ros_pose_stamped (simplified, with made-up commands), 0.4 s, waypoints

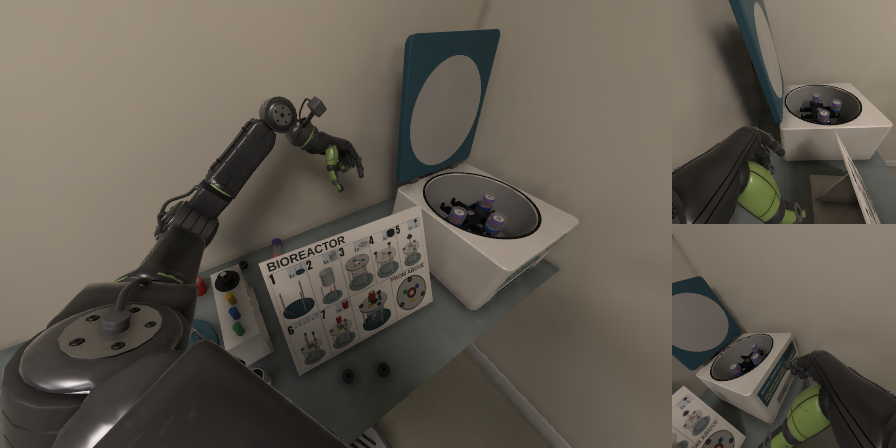R 420 -308 1140, 29 77 -58, 93 -36 -1, 96, tips 15 -12 123, 21 106 124, 4 106 125, -13 107 122, -28 104 102. L 541 253 1118, -10 -52 -85, -98 21 -1, 46, tips 15 -5 124, 16 -87 125, 6 -44 74, -10 -40 66, -21 -39 59. Base. Head 30 44. Camera 94 40 1432, 63 36 -69, 50 -87 0
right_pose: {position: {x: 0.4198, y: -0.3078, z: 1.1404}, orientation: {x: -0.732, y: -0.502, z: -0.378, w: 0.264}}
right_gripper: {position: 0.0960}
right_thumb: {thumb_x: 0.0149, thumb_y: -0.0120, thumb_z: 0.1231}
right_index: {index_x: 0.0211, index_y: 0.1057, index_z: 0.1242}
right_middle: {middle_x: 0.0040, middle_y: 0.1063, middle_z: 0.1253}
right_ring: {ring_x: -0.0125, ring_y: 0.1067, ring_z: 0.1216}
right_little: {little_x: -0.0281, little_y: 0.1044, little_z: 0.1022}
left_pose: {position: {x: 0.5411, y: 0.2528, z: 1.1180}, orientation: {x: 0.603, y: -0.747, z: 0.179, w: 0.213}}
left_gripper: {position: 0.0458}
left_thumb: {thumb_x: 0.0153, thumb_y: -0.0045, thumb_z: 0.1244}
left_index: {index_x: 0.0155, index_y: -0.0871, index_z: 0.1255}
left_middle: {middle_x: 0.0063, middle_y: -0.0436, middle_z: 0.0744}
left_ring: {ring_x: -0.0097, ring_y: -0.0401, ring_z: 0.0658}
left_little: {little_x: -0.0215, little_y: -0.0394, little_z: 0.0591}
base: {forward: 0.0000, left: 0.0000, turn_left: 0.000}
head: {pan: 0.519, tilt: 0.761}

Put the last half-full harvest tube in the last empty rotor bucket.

right_pose: {position: {x: 0.4200, y: -0.3072, z: 1.1404}, orientation: {x: -0.732, y: -0.502, z: -0.378, w: 0.264}}
left_pose: {position: {x: 0.5072, y: 0.3168, z: 1.0816}, orientation: {x: 0.707, y: -0.664, z: 0.181, w: 0.166}}
left_gripper: {position: 0.0260}
left_thumb: {thumb_x: 0.0152, thumb_y: -0.0174, thumb_z: 0.1240}
left_index: {index_x: 0.0156, index_y: -0.0753, index_z: 0.1249}
left_middle: {middle_x: 0.0063, middle_y: -0.0436, middle_z: 0.0734}
left_ring: {ring_x: -0.0097, ring_y: -0.0401, ring_z: 0.0648}
left_little: {little_x: -0.0209, little_y: -0.0394, little_z: 0.0586}
